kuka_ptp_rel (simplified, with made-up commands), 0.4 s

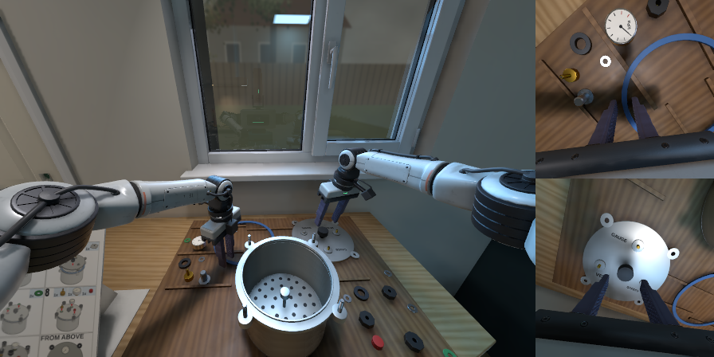R joints 101 26 -113 46 111 -71 2, 679 -266 105, 21 9 -97, -26 97 3, 64. L joints 100 4 -125 48 -59 73 96, 601 92 33, 0 0 -100, 87 -50 0, 30. Torso joints 358. Base. Camera 162 -7 512, 91 -7 -41, -8 -100 0

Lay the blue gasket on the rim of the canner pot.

R: PTP_REL {A1 0.06, A2 -0.09, A3 0.03, A4 -0.17, A5 0.04, A6 -0.14, A7 -0.06}
L: PTP_REL {A1 -1.08, A2 -0.14, A3 1.44, A4 -1.21, A5 -1.24, A6 0.85, A7 -0.38}
SET_torso({t1 -1.1})
